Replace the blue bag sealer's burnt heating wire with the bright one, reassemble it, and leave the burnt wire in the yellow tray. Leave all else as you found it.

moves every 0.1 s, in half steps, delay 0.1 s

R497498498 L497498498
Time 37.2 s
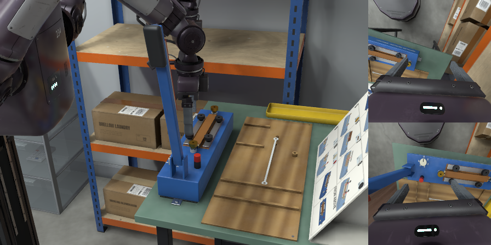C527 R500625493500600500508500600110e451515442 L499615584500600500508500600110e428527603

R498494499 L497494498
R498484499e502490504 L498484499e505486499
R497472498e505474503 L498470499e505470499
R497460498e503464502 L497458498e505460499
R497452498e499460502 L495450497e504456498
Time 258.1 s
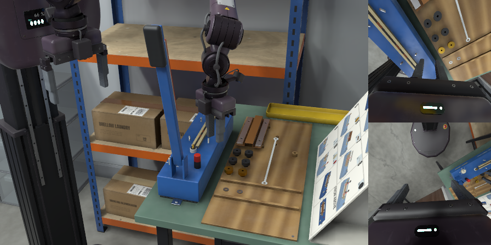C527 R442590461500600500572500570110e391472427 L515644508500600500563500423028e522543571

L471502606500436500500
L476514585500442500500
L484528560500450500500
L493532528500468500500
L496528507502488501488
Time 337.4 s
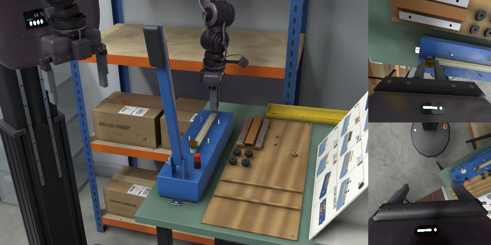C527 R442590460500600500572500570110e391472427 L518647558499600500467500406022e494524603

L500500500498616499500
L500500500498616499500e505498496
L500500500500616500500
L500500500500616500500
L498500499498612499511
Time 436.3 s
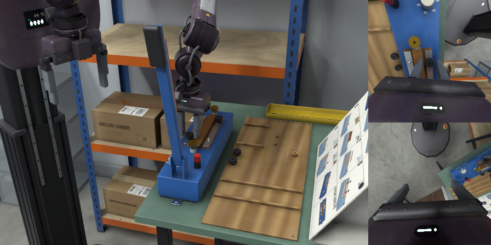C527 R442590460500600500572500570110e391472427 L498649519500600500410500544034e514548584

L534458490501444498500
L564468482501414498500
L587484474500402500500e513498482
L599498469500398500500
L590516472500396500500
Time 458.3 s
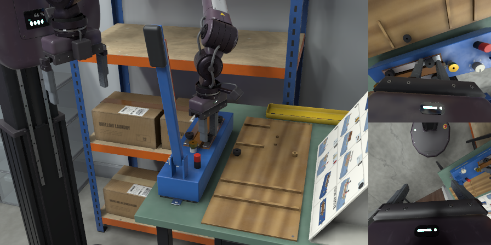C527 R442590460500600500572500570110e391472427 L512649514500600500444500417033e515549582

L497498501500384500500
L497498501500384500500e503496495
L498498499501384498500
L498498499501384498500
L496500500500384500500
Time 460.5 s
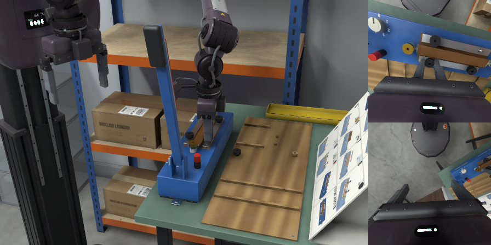C527 R442590461500600500572500570110e391472427 L512649514500600500524500597024e514551582

L497500501500616500500e505494496
L497500501500616500500
L497500501500616500500
L497500501500616500500
L497500501500616500500
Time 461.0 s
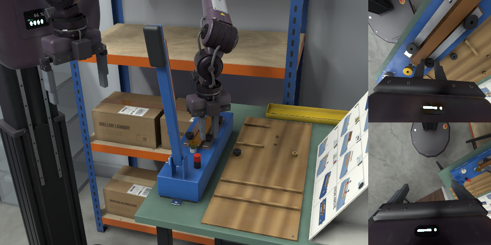C527 R442590460500600500572500570110e391472427 L512649514500600500598500522024e515550582

L497500501500616500500
L497500501500616500500
L497500501500616500500
L497500501500616500500
L497500501500616500500
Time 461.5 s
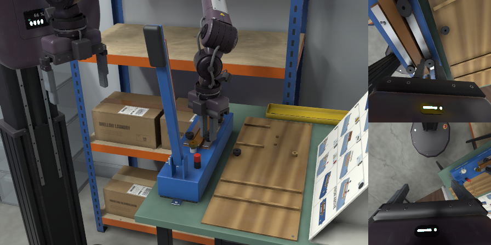C527 R442590460500600500572500570110e391472427 L512649514500600500562500422024e515550581

L497500501500616500500
L497500501500616500500
L497500501500618500500
L497500501500616500500
L497500501500616500500
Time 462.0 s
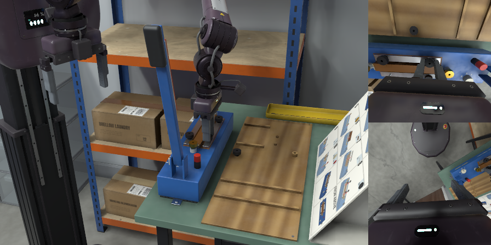C527 R442590460500600500572500570110e391472427 L512649514500600500456500410024e515549582

L498500499500616500500
L498500499500616500500e505494496
L498500499500616500500
L498500499500616500500
L498500499500616500500
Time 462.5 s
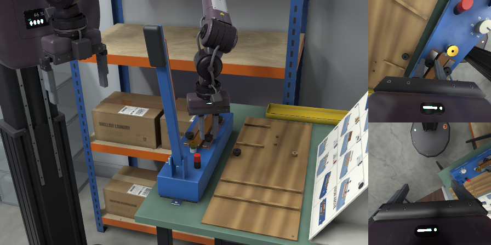C527 R442590460500600500572500570110e391472427 L512649514500600500400500500024e516548581

L497500501500616500500
L497500501500612500510
L496500500500594500500
L496500500500566500500
L498498499500510500500
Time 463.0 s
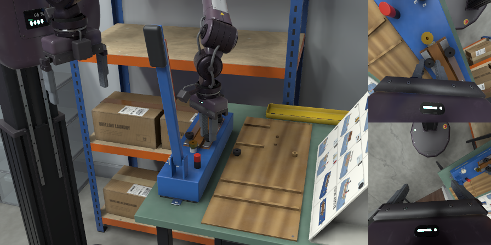C527 R442590460500600500572500570110e391472427 L512649514500600500446500584033e516548581

L498498499500456500500
L497498501500418500500
L497498501500394500500
L498498499500384500500
L498498499500384500500
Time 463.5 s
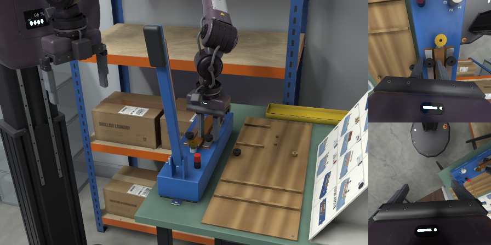C527 R442590460500600500572500570110e391472427 L512649514500600500407500536034e515549581

L497498501500384500500
L497498501501384498500
L497498501501384498500
L497500501500384500500e503498495
L497500501500384500500
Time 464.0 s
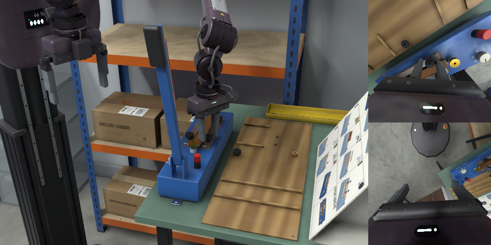C527 R442590460500600500572500570110e391472427 L512649514500600500427500432034e515549582

L498498499500384500500
L496498500500384500500
L497498501500384500500
L497498501500384500500
L497498501501384498500
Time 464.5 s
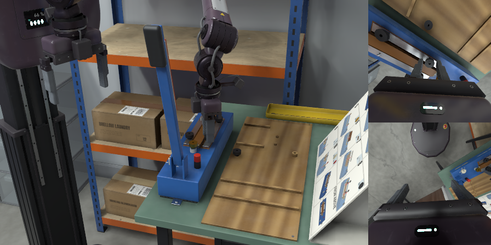C527 R442590460500600500572500570110e391472427 L512649514500600500530500404034e515549582

L498498499501384498500
L498498499500384500500
L497498501500384500500
L497500501500384500500
L497500501500384500500
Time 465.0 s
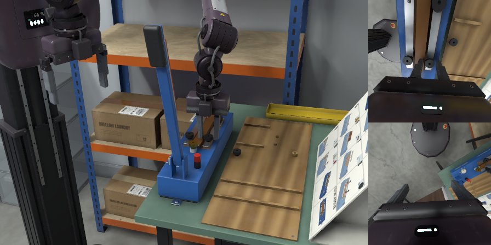C527 R442590460500600500572500570110e391472427 L512649514500600500599500485034e515550582

L497498501500384500500
L496498500500384500500e504496498
L497498498500384500479
L498498499500384500500
L497498501500392500500
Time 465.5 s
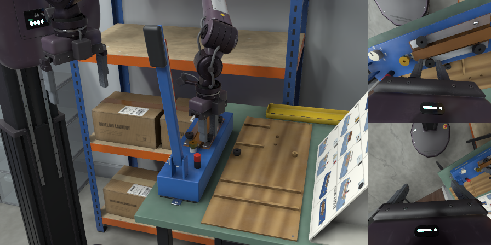C527 R442590460500600500572500570110e391472427 L512649514500600500556500583034e515550581

L497498501500432500500
hold
hold
hold
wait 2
L497498501498550499500
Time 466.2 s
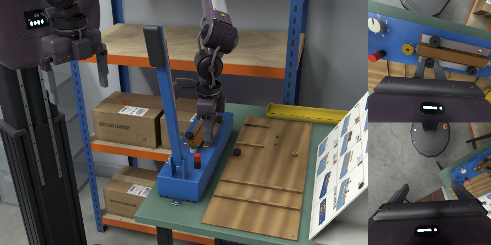C527 R442590460500600500572500570110e391472427 L512649514499600500519500598023e515550582

L497498501498598499500
L497498501500612500500
L497498501500612500500
L497498501500610500500
L497498501500610500500
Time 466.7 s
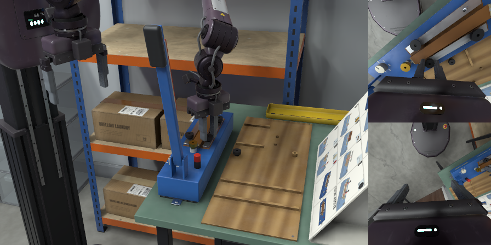C527 R442590460500600500572500570110e391472427 L512649514500600500589500545022e515550582

L498498499500610500500
L498498499500610500500
L497498501500610500500
L497498501498610499500
L497498501500610500500
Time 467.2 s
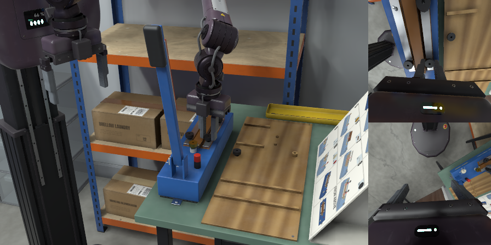C527 R442590460500600500572500570110e391472427 L512649514500600500583500444022e515550582

L497498501500610500500
L497498501500610500500e505494496
L497498501500610500500
L497498501500612500500
L497498501500610500500
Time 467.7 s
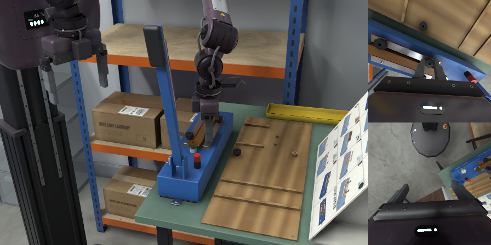C527 R442590460500600500572500570110e391472427 L512649514500600500491500400022e515549581

L497498501498610499500
L497498501498610499500
L497498501500610500500
L497498501500610500500
L497498501500612500500
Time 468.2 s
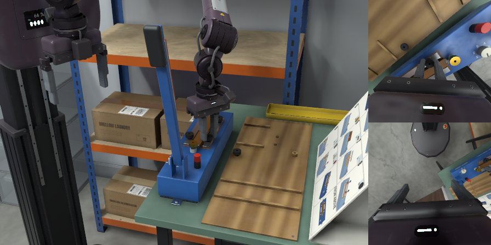C527 R442590460500600500572500570110e391472427 L512649514500600500409500459022e515549581

L497498501500608500500
L497498501500584500500
L497498501500558500500
L497498498500532500500
hold
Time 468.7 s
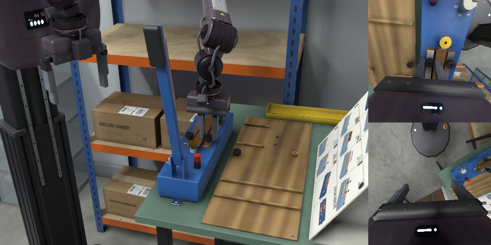C527 R442590461500600500572500570110e391472427 L512649514500600500405500533024e515549581

hold
L497498498500502500510
hold
hold
hold
hold
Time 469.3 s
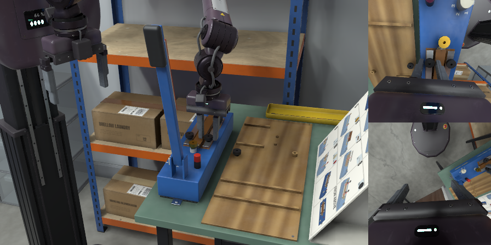C527 R442590461500600500572500570110e391472427 L512649514500600500406500535034e516549581

hold
hold
hold
L499480502500492500500
L502460504500480500500
L521458508500450500500
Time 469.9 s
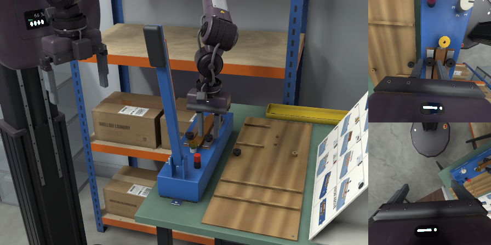C527 R442590460500600500572500570110e391472427 L512646514500600500405500531034e515548582

L542466515501420498500
L561482522500406500500
L572502523500404500500
L563524523500404500500
L545540514500404500500
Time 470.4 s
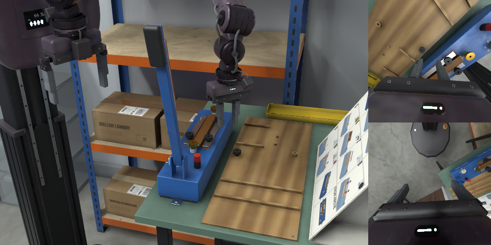C527 R442590461500600500572500570110e391472427 L527642519500600500412500453034e514543585

L524558510501406498500
L509570505501414498500e510526478
L500558500501440498500
L498538499499468497500
L496520502498486499500
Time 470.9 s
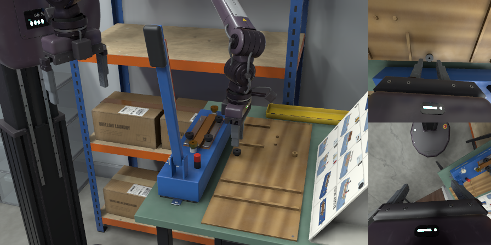C527 R442590460500600500572500570110e391472427 L533658521500600500466500406034e515549581

hold
L497498501
hold
L496500500
L497512501
L497524501
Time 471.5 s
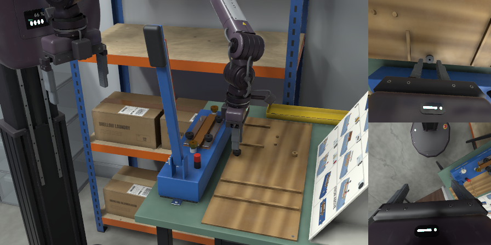C527 R442590460500600500572500570110e391472427 L533660521500600500470500405034e515550581

L498524499
L498518499
L497510501
hold
hold
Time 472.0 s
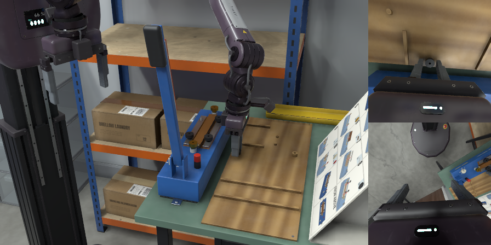C527 R442590460500600500572500570110e391472427 L533666521500600500470500405034e516552580

L497498498500500500479
hold
L498498499
hold
hold
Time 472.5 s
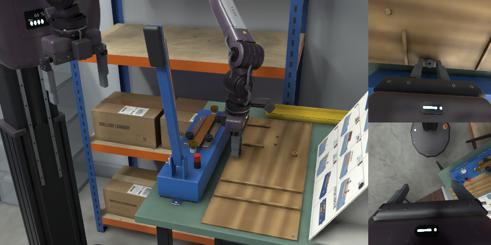C527 R442590460500600500572500570110e391472427 L533666521500600500470500405027e516553579

hold
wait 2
L497476501501498498500
L497454501501488498500
L497442501500450500500
L497438501499412502500
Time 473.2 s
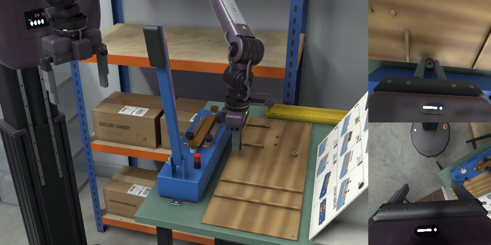C527 R442590460500600500572500570110e391472427 L533661521501600500474500403023e515550581

L497434501500394500500
L496436502502390501500
L491444508502390501500
L482456515500388500500
L472472528500388500500
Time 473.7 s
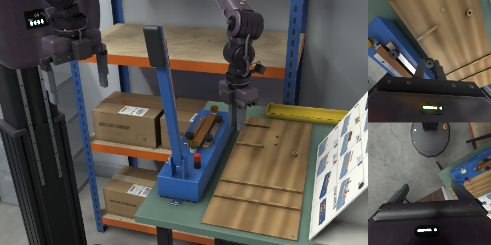C527 R442590460500600500572500570110e391472427 L532644522500600500565500424023e513543586

L462484538500388500500
L454492543500388500500
L452496546499388502500
L452498546499388502500e470462529
L452500546500388500500
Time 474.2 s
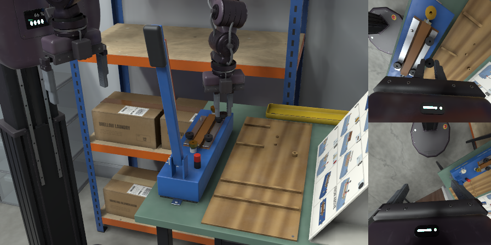C527 R442590461500600500572500570110e391472427 L522640532500600500598500522023e507532594

L452498546500388500500
L451500548500390500500
L458508540500390500500
L468516532500396500500
L483524518500422500500
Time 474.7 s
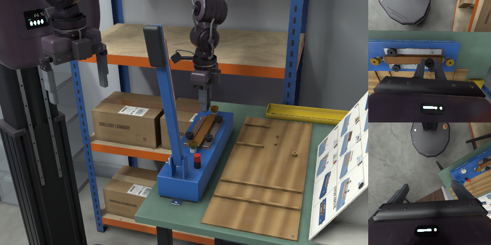C527 R442590461500600500572500570110e391472427 L509641545500600500527500596023e498522599

L493526505500452500500
L497516501500478500500
L497504501
hold
hold
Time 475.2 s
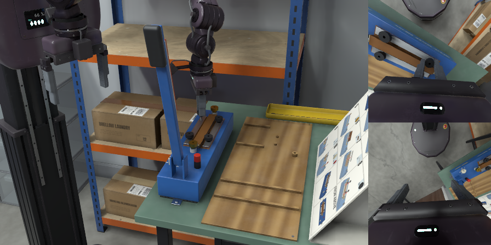C527 R442590460500600500572500570110e391472427 L508646547500600500486500599023e499523599

L498500499
L498502499
L498504499
L498504499
L497506501
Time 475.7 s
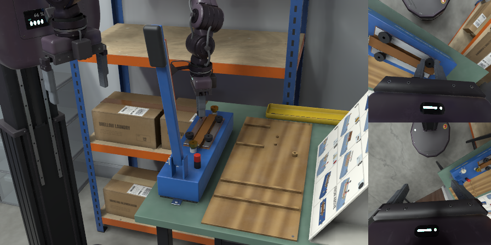C527 R442590460500600500572500570110e391472427 L508647547500600500486500599023e500523599

L497506501
L497506501
L497506501
hold
L497502501500498500500
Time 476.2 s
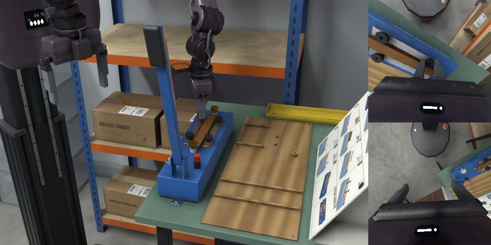C527 R442590460500600500572500570110e391472427 L508649547500600500486500599023e501524598

hold
hold
L497502501500550500500
L497502501500600500500
L497502501500616500500e503504499
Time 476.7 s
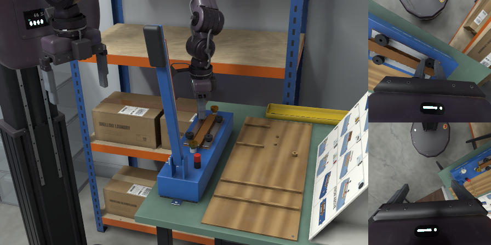C527 R442590460500600500572500570110e391472427 L508649547500600500501500600023e501524598

L497502501500618500500
L497502501500618500500
L497502501500616500500
L497502501500616500500
L497502501500618500500
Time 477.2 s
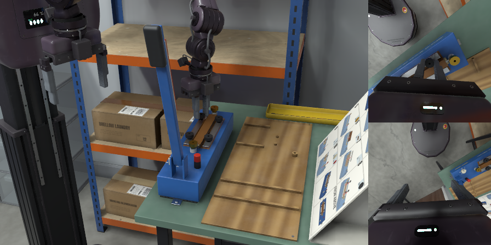C527 R442590460500600500572500570110e391472427 L508649547500600500590500543022e501524597

L497502501500618500500
L497502501500618500500e499506502
L497502501500618500500
L497502501500618500500
L497502501500616500500
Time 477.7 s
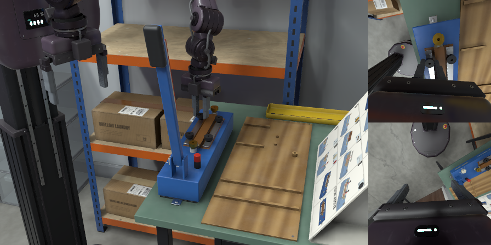C527 R442590460500600500572500570110e391472427 L507649547500600500578500437022e501523597

L499502502500618500500
L499502502500618500500
L500502500500616500500
L498502499500618500500
L498502499500618500500
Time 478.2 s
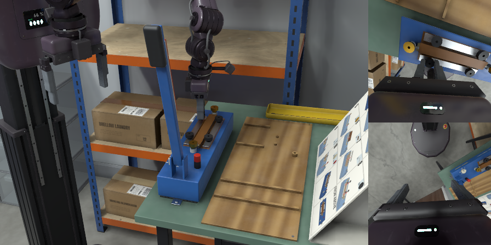C527 R442590460500600500572500570110e391472427 L507649547500600500478500402022e502522596

L498502499500616500500
L498502499500618500500
L498502499500618500500
L498502499500618500500e502502501
L498502499500618500500
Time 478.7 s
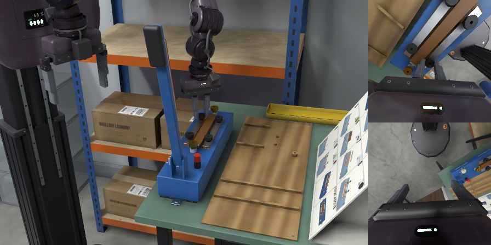C527 R442590460500600500572500570110e391472427 L507649547500600500402500478022e503521595

L498502499500614500511
L498502499500596500500
L498502499500566500500
L498502499500510500500
L497500501500458500500
